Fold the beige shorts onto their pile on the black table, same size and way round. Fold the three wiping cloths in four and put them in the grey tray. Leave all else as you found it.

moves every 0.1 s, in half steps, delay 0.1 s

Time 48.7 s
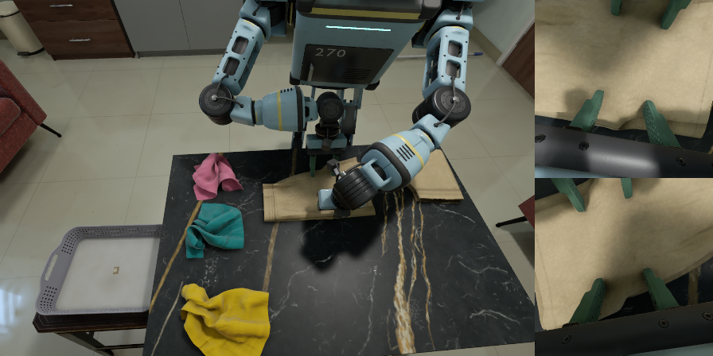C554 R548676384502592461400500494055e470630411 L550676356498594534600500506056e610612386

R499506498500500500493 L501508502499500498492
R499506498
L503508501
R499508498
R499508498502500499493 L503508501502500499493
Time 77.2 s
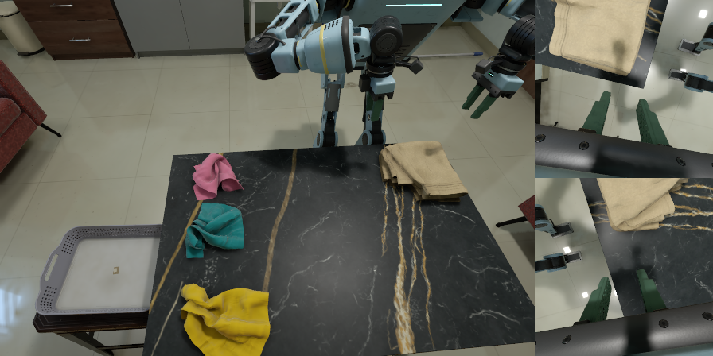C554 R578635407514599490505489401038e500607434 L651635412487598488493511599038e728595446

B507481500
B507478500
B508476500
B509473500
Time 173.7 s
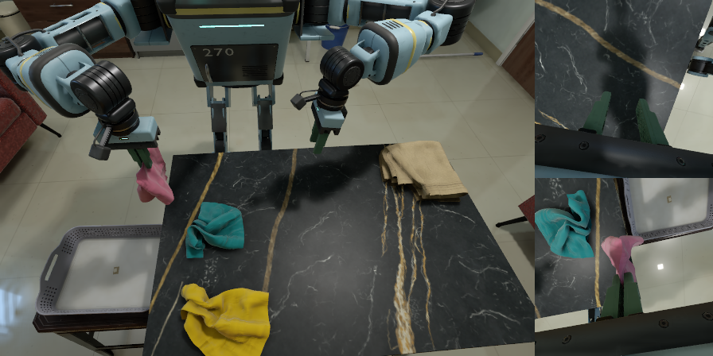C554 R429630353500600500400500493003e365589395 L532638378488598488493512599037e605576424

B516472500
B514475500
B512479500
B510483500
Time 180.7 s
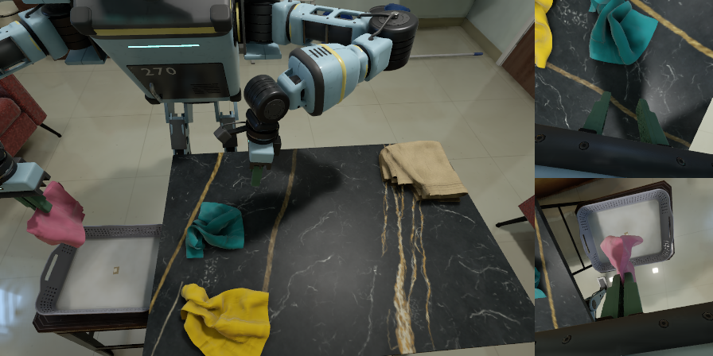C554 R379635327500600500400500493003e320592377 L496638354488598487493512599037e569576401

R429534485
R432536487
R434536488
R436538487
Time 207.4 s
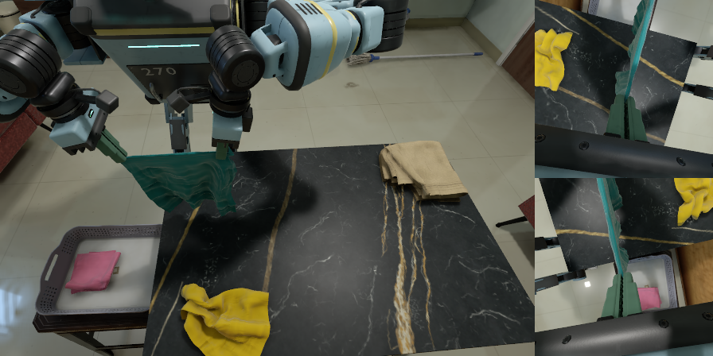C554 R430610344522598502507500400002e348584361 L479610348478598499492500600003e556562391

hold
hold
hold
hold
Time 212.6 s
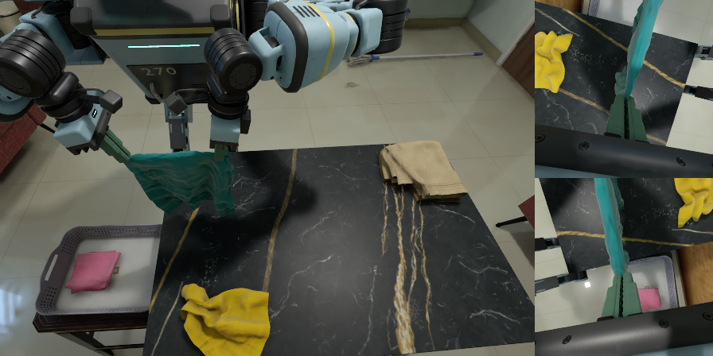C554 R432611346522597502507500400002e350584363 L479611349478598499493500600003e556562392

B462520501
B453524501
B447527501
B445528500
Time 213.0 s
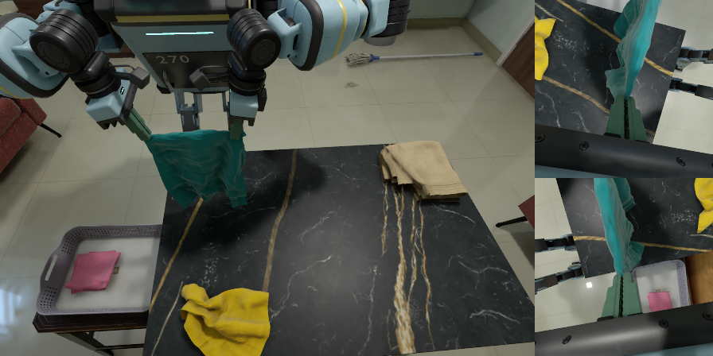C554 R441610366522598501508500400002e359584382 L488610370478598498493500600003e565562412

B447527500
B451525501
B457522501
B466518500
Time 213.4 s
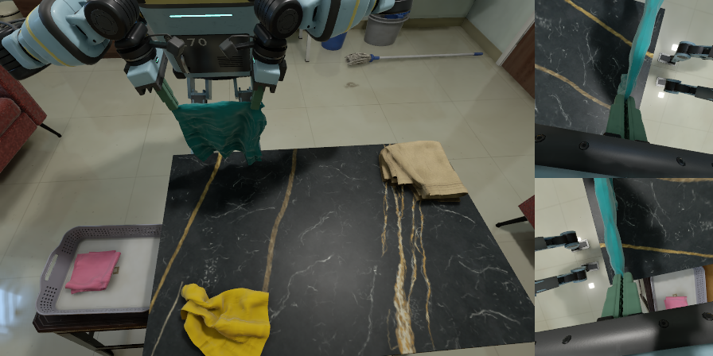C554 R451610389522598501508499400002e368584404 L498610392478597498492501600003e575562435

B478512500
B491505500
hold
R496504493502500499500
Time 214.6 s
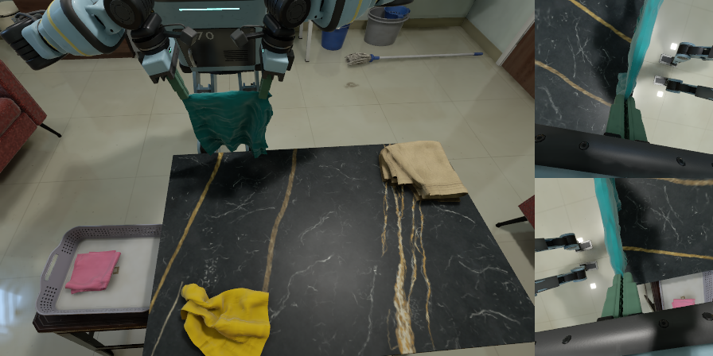C554 R453610394522598502508500400002e371584410 L500610398478598498492500600003e577562440

R499494498501500502500 L499506496500500506500
R501488496499500504500 L496512495499500513500
R502484493500500506500 L494518493499500519500
R504480493500500506500 L493522491498500523500
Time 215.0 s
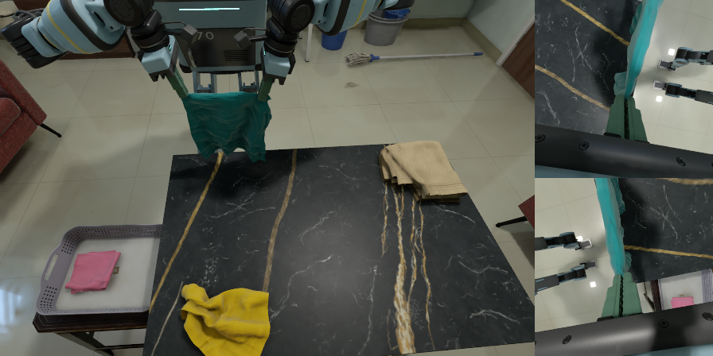C554 R453608393520598502508500400002e373582410 L499613397470595497493500600003e580566442

R504478493498500509500e516464499 L491522492498500528500
R505476494498500509500e516460499 L490522493498500528500
R505474494500500508500e516460499 L489522491498498528500
R505478494500500508500e521466500 L489524491499498527500
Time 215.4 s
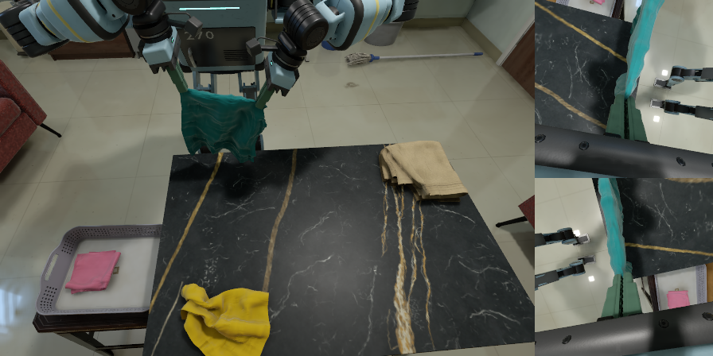C554 R454604392513599502507501400002e376575410 L497618395451587497492500600003e585575444

R506468492498500509500e518454505 L487512489498500528500
R507478494499500511500e524458504 L486522494498500528500
R509472493499500511500e527450507 L483518492498500528500
R511472495499498511500e528444511 L481514491498500528500
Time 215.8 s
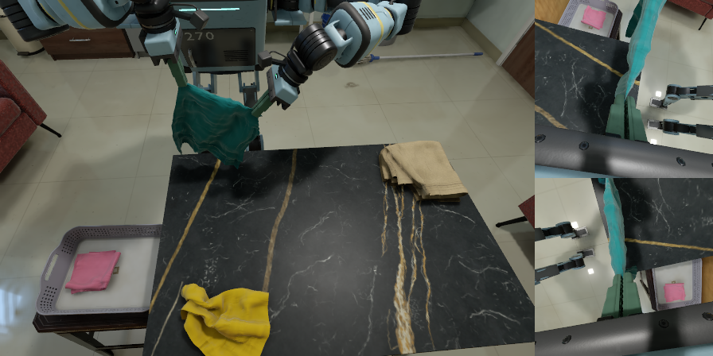C554 R456597390506600500507500400002e381565411 L494621393434575495492500600003e588581447

R511476495499500513500e531450512 L479520492498500528500
R513472494499500511500e534454511 L478512490498500528500
R513476496499500511500e536460510 L477514492498500528500
R511480495499500513500e536468510 L473516493498500528500
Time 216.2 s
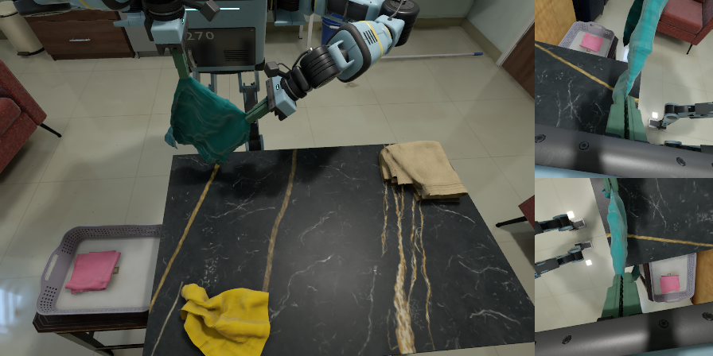C554 R458592389498600500507500400002e388555413 L489625391420560494493500600003e589590448

R512480497498500513500e536470510 L469516492498498528500
R512484497497500511500e538474508 L464516492498498528500
R512484497499498511500e538474510 L460514493498500528500
R509490495499498513500e535476513 L465514493498500528500
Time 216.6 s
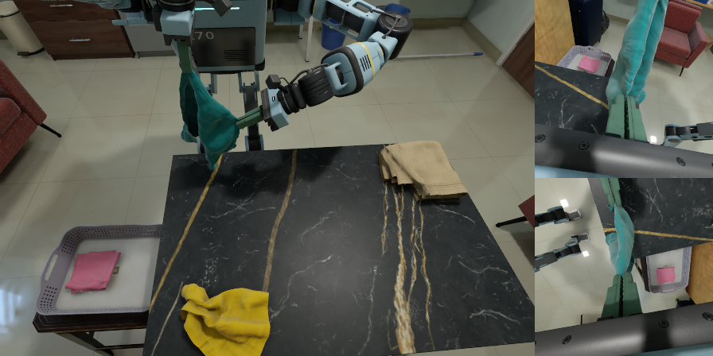C554 R460588388488599499508500400002e396550415 L482628390410543493492500600003e587600447

R506492498499500511500e531476512 L474508495497500526510
R504494499500500506500 L487504498498500515507
L494500500500500506513
hold
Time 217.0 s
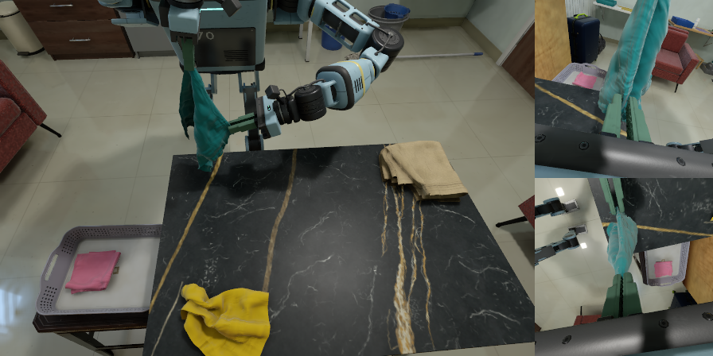C554 R461586388483599499508500400002e400547417 L478629389405531493492500600010e586607447

hold
hold
L502500501500500500510
hold
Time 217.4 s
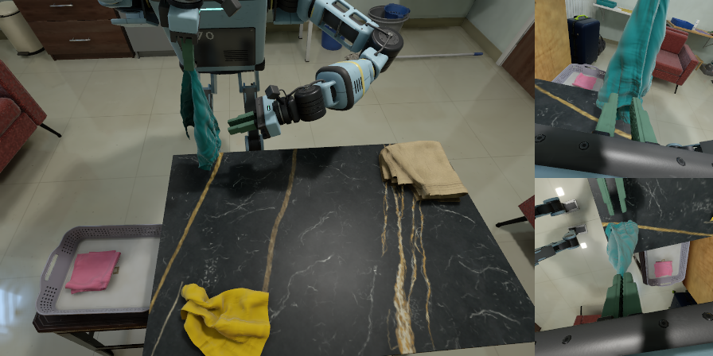C554 R461586388483599499508500400002e400547417 L478629389405531493492500600028e586608447

L502500499500500500509
hold
L502500499
L507500502501500502500
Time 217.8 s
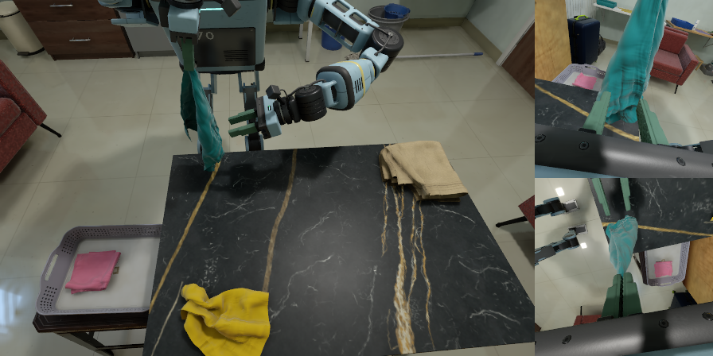C554 R461586388483599499508500400002e400547417 L479629389405531493492500600037e586608447

L515500502499500504503
L526500503499500504500
L538500504499500504500
L551500504499500504500
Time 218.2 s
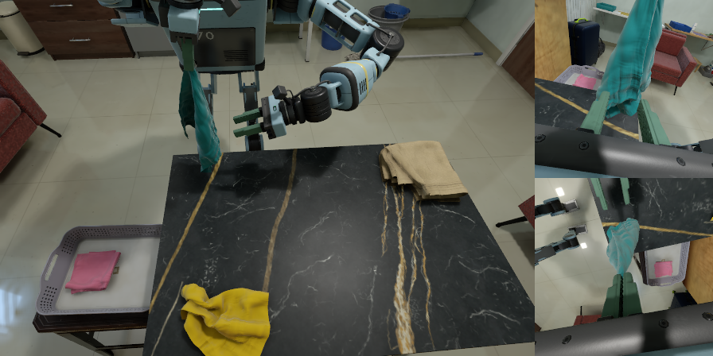C554 R461586388483599499508500400002e400547417 L484629389404528492492500600040e589609451

L557502504499500504500
L557502504501500504500
L554500505501502504500
L538500504
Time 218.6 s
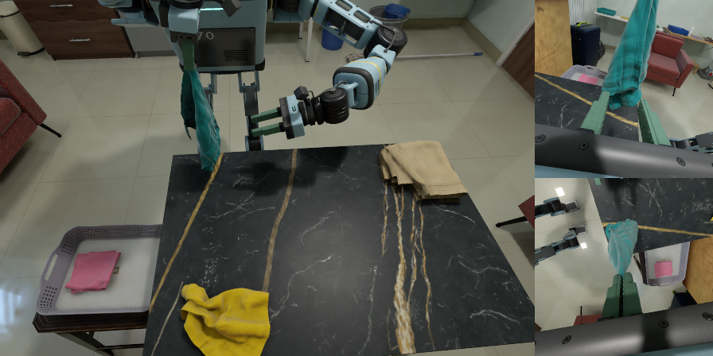C554 R461586388483599499508500400002e400547417 L496629390403525493492500600040e593610458

L523500502499500502500
L511500501
hold
hold
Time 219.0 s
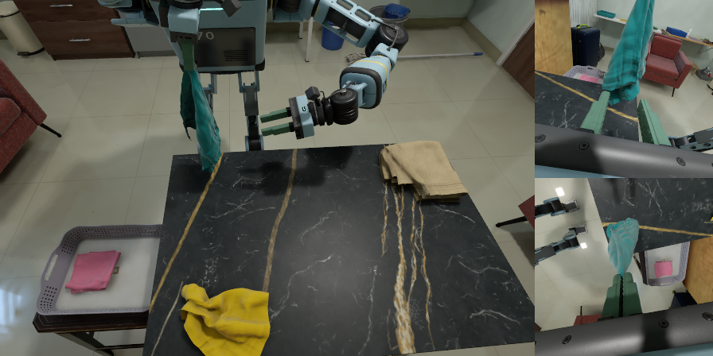C554 R461586388483599499508500400002e400547417 L500629391403524492492500600040e594610460

hold
hold
hold
hold
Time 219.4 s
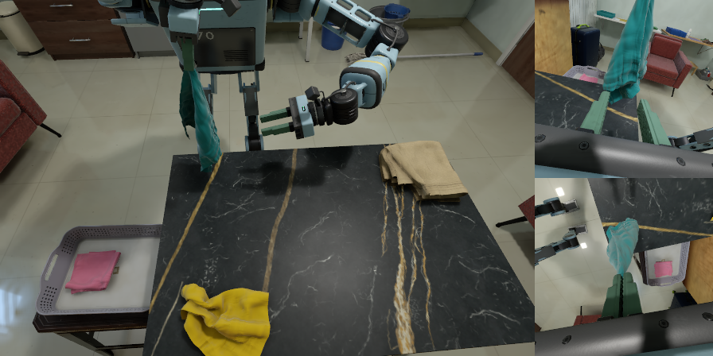C554 R461586388483599499508500400002e400547417 L499629391403524492492500600040e594610460

hold
hold
hold
hold
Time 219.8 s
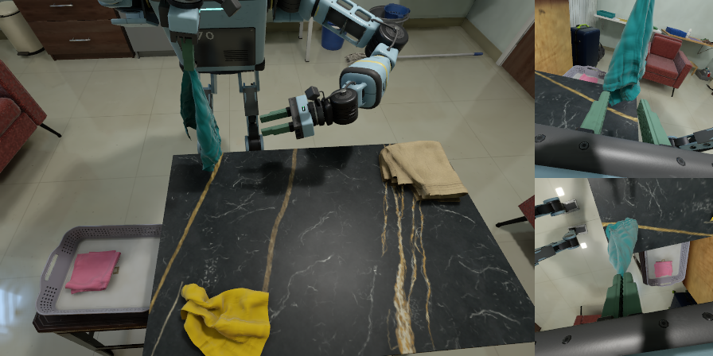C554 R461586388483599499508500400002e400547417 L499629391403524492492500600040e594610460

hold
hold
hold
hold
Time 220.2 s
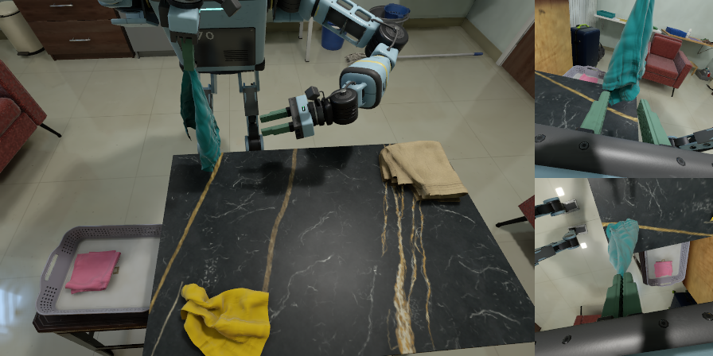C554 R461586388483599499508500400002e400547417 L499629391403524492492500600040e594610460

hold
hold
hold
hold
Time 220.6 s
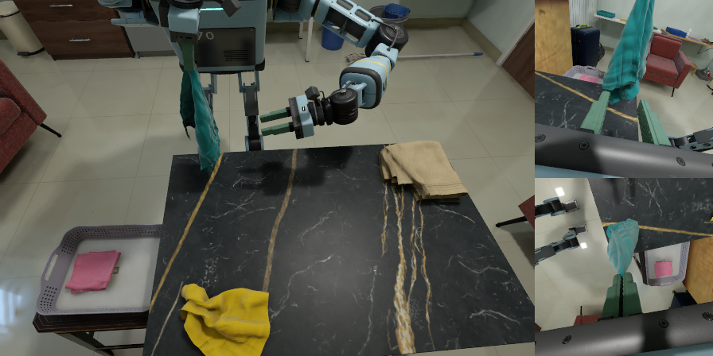C554 R461586388483599499508500400002e400547417 L499629391403524492492500600040e594610460

hold
hold
hold
hold
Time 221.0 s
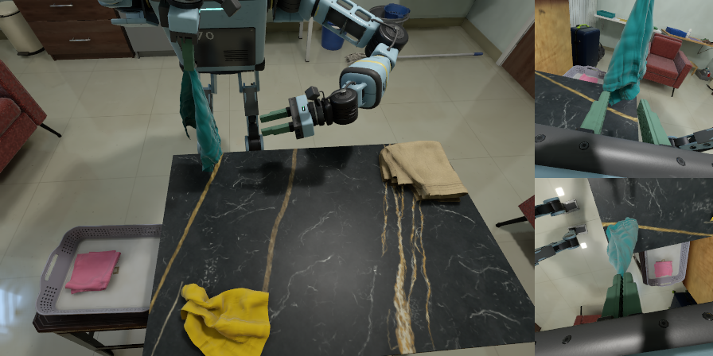C554 R461586388483599499508500400002e400547417 L499629391403524492492500600040e594610460

hold
hold
hold
hold
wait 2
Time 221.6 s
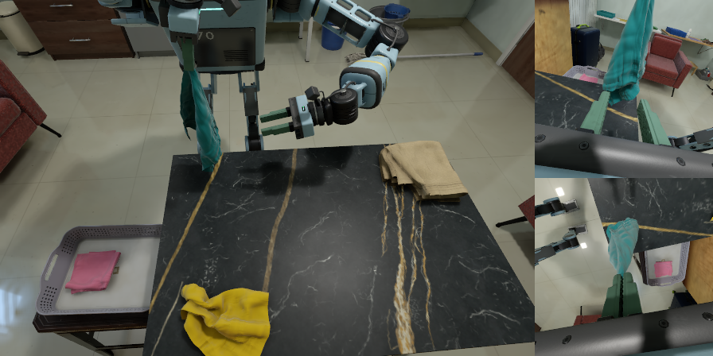C554 R461586388483599499508500400002e400547417 L499629391403524492492500600040e594610460

hold
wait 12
R500500500500502500500
R500500500501506502500 L500502500
R500500500501510502500 L498504501500498500500
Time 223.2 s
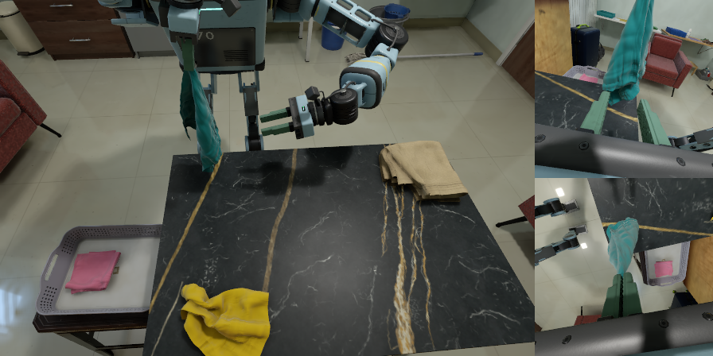C554 R461586388483598499506500400002e400547417 L499629391403524492492500600040e594610460

R500500500500512500500 L498504501500496500500
R500500500500516500500 L499504502500494500500
R498498501500520500500 L499506502500492500500
R500498500500524500500 L497508503500492500500
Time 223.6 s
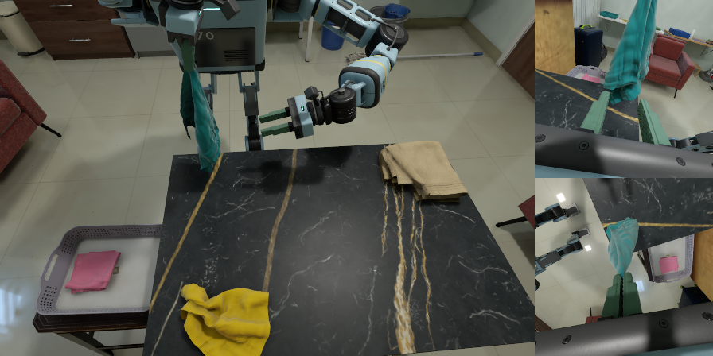C554 R461586388483598501494500400002e401546417 L499630391404524488488500599040e595610462

R500498500500528500500 L497508503500492500500
R500500500500528500500 L496508501500492500500
R500500500500526500500 L496506501501492502500e507494509
R500500500500526500500 L494506502501492502500
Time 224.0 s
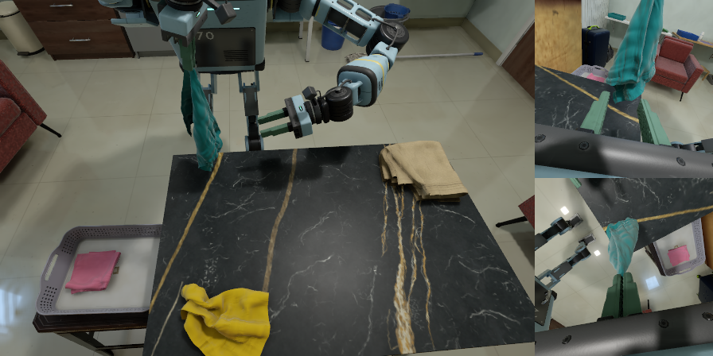C554 R461586388483599504475500403002e401546417 L498632392404523483482500598040e596610463

R500500500500528500500 L495506504500492500500
R500498500500528500500 L495506504500492500500
R500498500500528500500 L496506501500490500500
R501500502501526502500 L494506502500490500500
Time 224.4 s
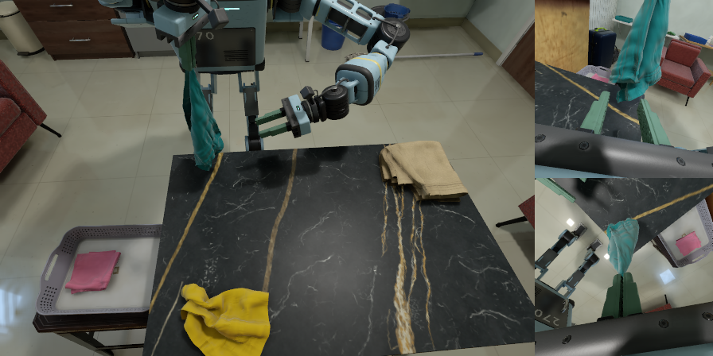C554 R461586388485599507455500411002e401546417 L497633392406523476476500597040e596610465

R500500500501526502500 L494504502500492500500
R500498500500528500500 L495504504500492500500
R500498500502528499500 L494504502500492500500
R500500500502526499500 L492502502501492502500
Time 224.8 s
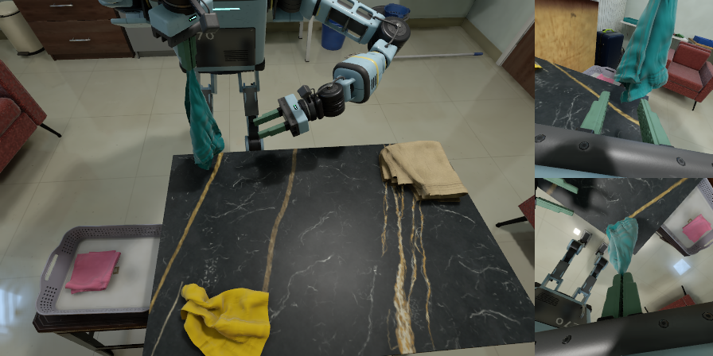C554 R461586388486598511438500422002e402546418 L496634393407523471470500595040e597609466

R500500500500526500500 L494500502501492502500
R501500502500528500500 L495500504500492500500
R501498502500528500500 L494500502500492500500
R500498500500526500500 L492500502500492500500
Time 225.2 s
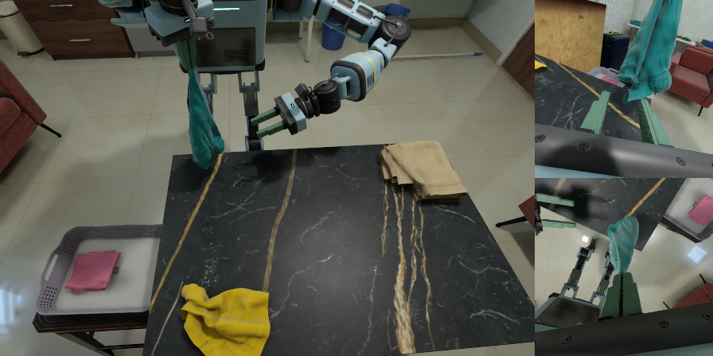C554 R461586388489598513423500436002e401545418 L494634393409523465464499593040e598609467

R499498498500526500500 L492500502498492501500
R500500500500528500500 L492500500498492501500
R500500500500528500500 L492500500500492500500
R500500500500526500500e497490505 L492500500500492500500
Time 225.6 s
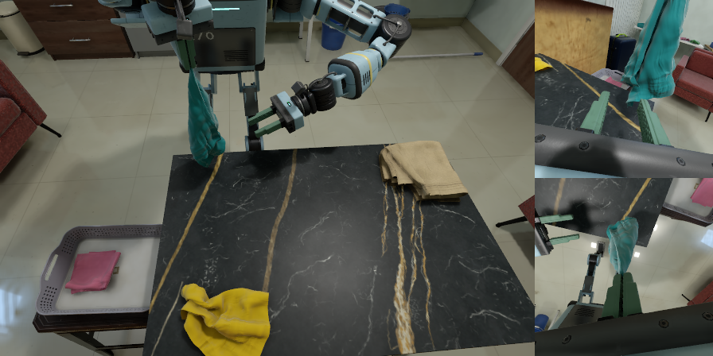C554 R461586388492599515412500452002e400545418 L493634393411522460458500591040e598608466

R502498499502526499500 L490500503500492500500
R502498501500528500500 L490500503500492500500
R500500500500528500500 L490498501501492502500
R498500501501526502500 L490500501501492502500
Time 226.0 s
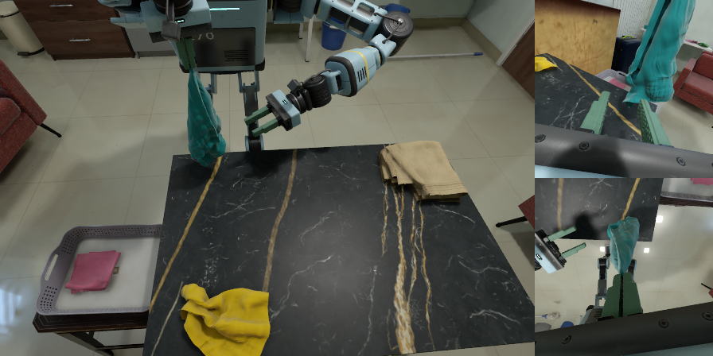C554 R461585388495599516404500471002e399543419 L491634394414522454453499588040e598605465

R500500500501526502500 L490500503500492500500
R502498499500528500500 L490498501498492501500
R500498500500528500500 L490500501498492501500
R498500501502526499500 L488500501500492500500
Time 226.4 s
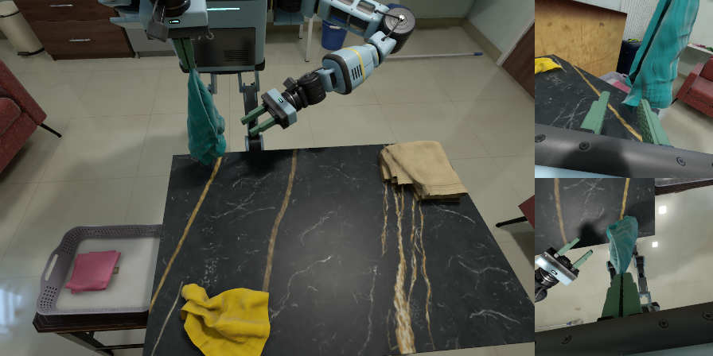C554 R461585388498599517400500491002e398543419 L488634394417521449448500585040e597601462

R500500500502526499500 L488500501500490500500
R500500500500526500500 L490500501500492500500
R500500500500524500500 L492500500500494500500
R500498500500518500500 L492500500500494500500
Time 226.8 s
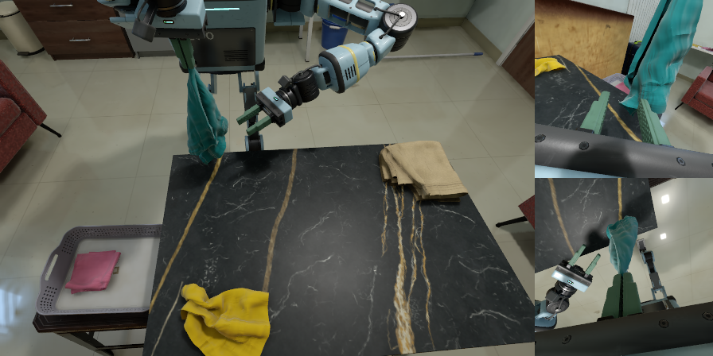C554 R461585388502598517401500510002e396542420 L486634394420521444443500582040e596597458

R500498500500514500500 L492500502
R500500500500510500500 L496500501500496500500
R500500500500506500500 L498500501
hold
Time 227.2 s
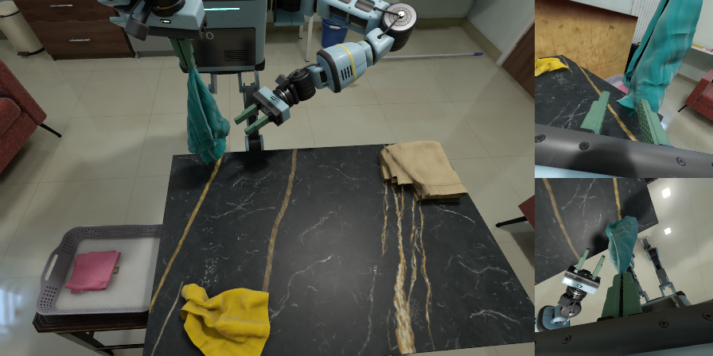C554 R461585388503598517402500518002e395542420 L485634394421521442440500580040e595596456

R500500500500502500500
hold
hold
hold
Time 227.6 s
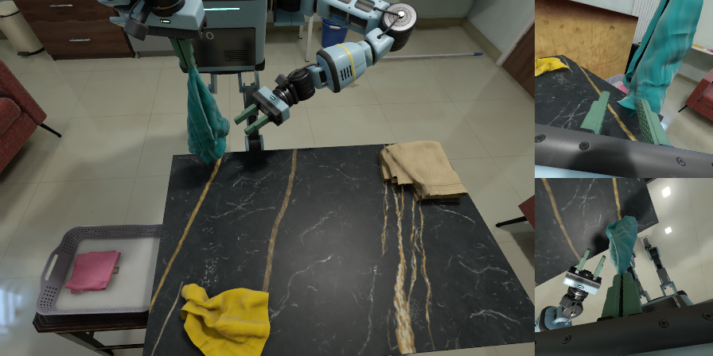C554 R461585388503598517402500519002e395541420 L485634394421521442440500580040e595596456

hold
hold
hold
hold
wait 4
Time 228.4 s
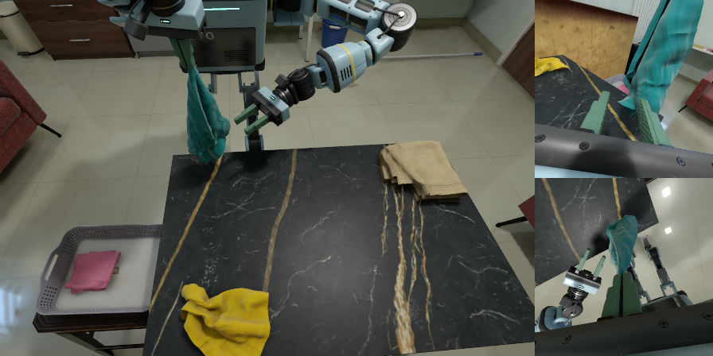C554 R461585388503598517402500519002e395541420 L485634394421521442440500580040e595596456

hold
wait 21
R500500500500498500500
R500500500500494500500
R500500500500490500500 L501502498500502500500
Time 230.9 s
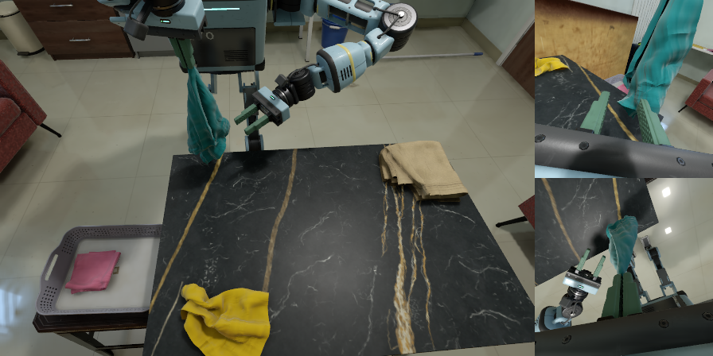C554 R461585388503598517402500517002e395542420 L485634394421521442440500580040e595596456

R500500500500486500500 L503502497500504500500
R502500499500480500500 L506504498500504500500
R502500499500476500500 L506504498500504500500
R500500500500472500500 L507504496500504500500
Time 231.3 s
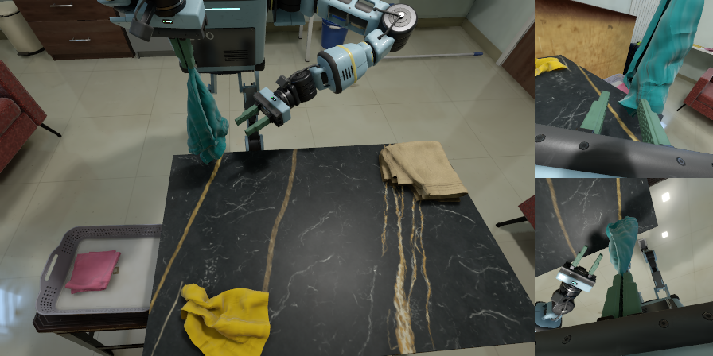C554 R461585388501598518400500505002e397543419 L486635394420521444443500582040e595598457

R500500500500470500500 L507504496500504500500
R501500502500468500500 L507504496500506500500
R500500500498468501500 L505504496500506500500
R500500500498468501500e507498502 L505504496500504500500
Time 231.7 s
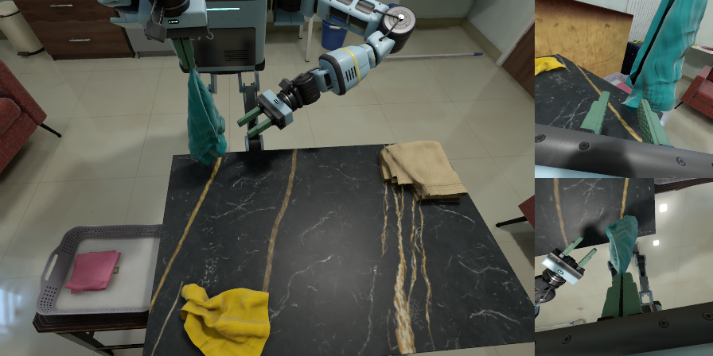C554 R461585388497598517402500482002e399544419 L487635393418521447446500584040e596601460

R500500500499468498500 L505502496500504500500
R500498500499468498500 L505502496500506500500
R500500500500468500500 L507504494500506500500
R500500500500468500500 L505504494500506500500
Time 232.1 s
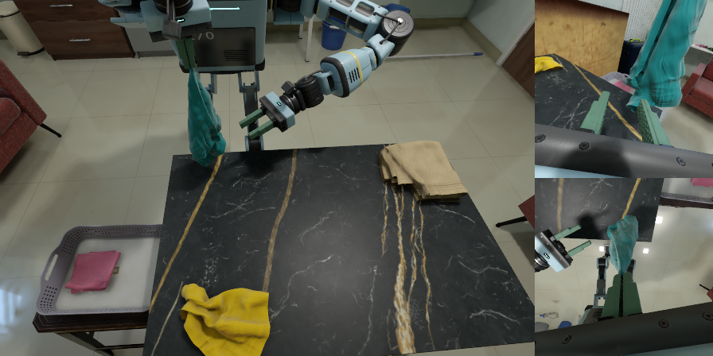C554 R461585388493599516409500459002e400544418 L488636392416521450449500586040e596605462

R500500500500468500500 L505504496500504500500
R499500498500468500500 L503504495500504500500
R500500500500468500500 L503502495500506500500
R500500500500468500500 L503502495500506500500
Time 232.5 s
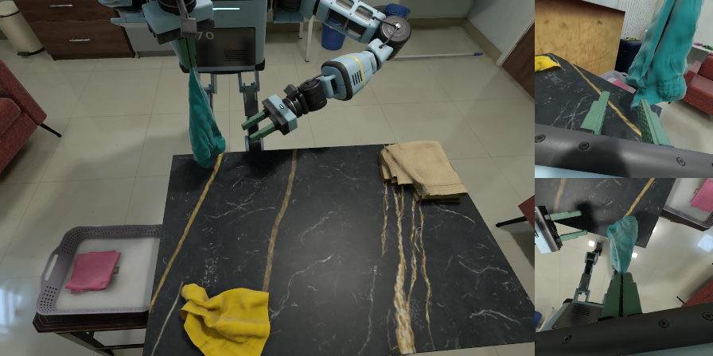C554 R461585388489598514421500439002e401545418 L489637391414521453452500588040e596609463

R500500500500468500500 L503502495500504500500
R500500500498468501500 L501502496500504500500
R498500501498468501500 L500502494500506500500
R498500501500468500500 L500502494500506500500
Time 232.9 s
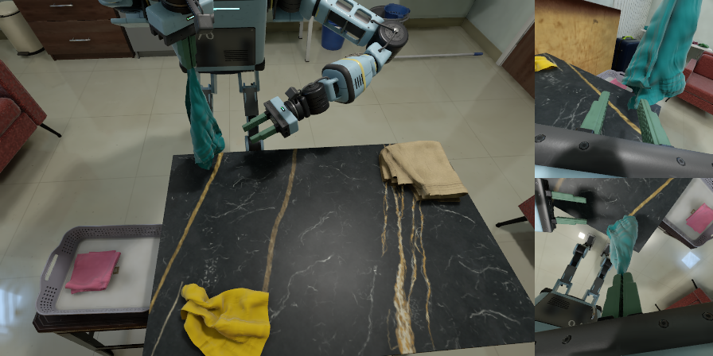C554 R461585388486598510438500422002e402546418 L490637390413521457455500590040e595612464

R499500498500468500500 L501502496500506500500
R500500500499468498500 L500502494500504500500
R500500500499468498500e499494502 L500500494500504500500
R500500500500468500500 L500500494500506500500e494518500
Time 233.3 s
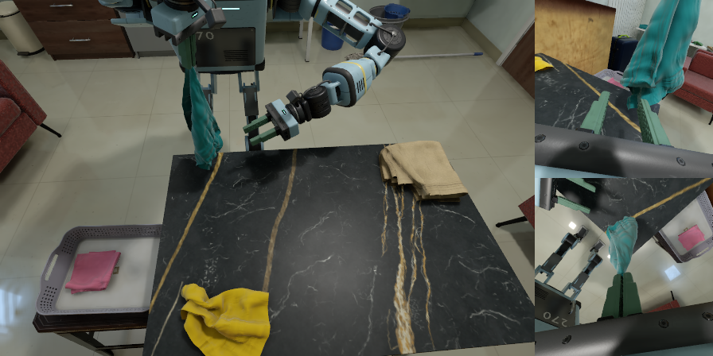C554 R461585388484599507458500409002e402546418 L490638389411521460459500591040e594614463

R500500500500470500500 L502500493500506500500e494518500
R500500500500468500500 L502504493500504500500e493512498
R500500500500470500500 L500500492500504500500e494506495
R500500500500482500500 L499500496e497504497
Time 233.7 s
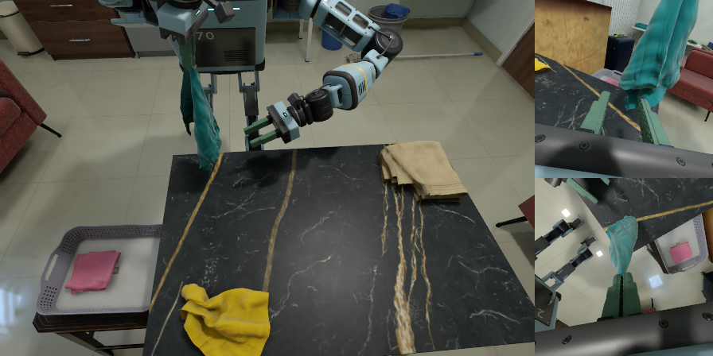C554 R461585388483598503481500402002e402546418 L490638387409521463463500593040e593617463

Le499500498
hold
L500500500
hold
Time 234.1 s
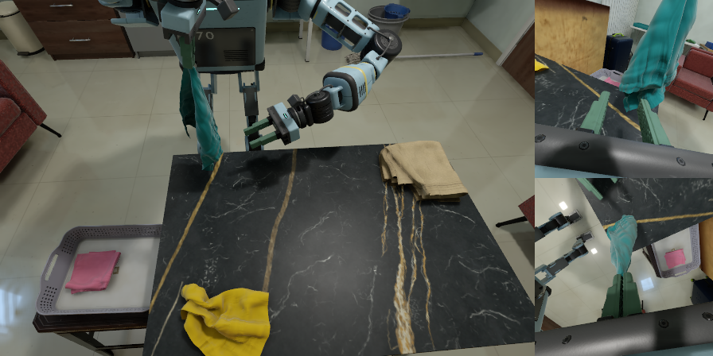C554 R461585388483598503486500401002e402546418 L490638387409521464463500593040e593617462

R500500500500498500500
R500500500500490500500 L499500498500502500500
R500500500500478500500 L501500496500504500500
R500500500500470500500 L500502494500504500500
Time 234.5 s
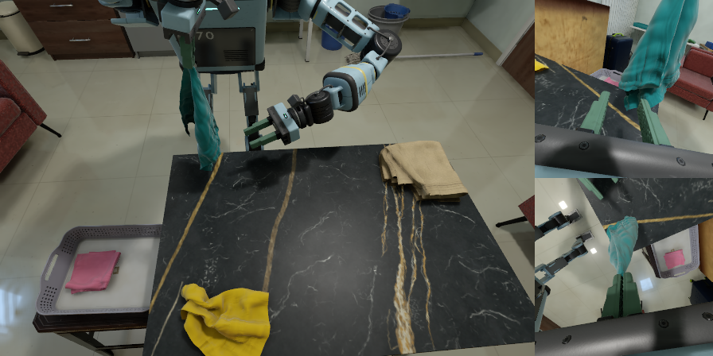C554 R461585388482598502491500400002e401546417 L490638387409521465464500593040e592617462

R500500500499468498500 L500502494500504500500
R500500500499468498500 L500500494500506500500
R500500500500468500500 L500500494500506500500
R501500502500468500500 L500502494500504500500
